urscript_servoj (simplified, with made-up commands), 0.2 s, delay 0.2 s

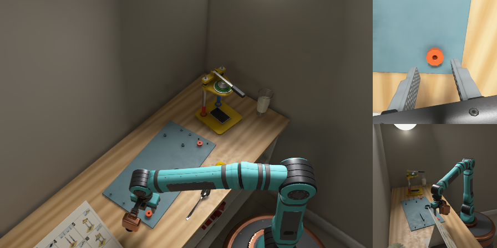R joints -56 3 104 0 73 -76, 408 506 74, 0 0 -100, -75 -66 0, 45. Base. Camera -181 640 1347, 56 -31 -77, -49 -87 0
servoj([-0.9689, 0.0459, 1.8119, 0.0005, 1.2814, -1.3286])
rq_move(151)
set_base([0.000, 0.000, 0.0000])

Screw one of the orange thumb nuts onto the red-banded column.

servoj([-0.9686, 0.0581, 1.8613, 0.0004, 1.2200, -1.3289])
set_base([0.000, 0.000, 0.0001])
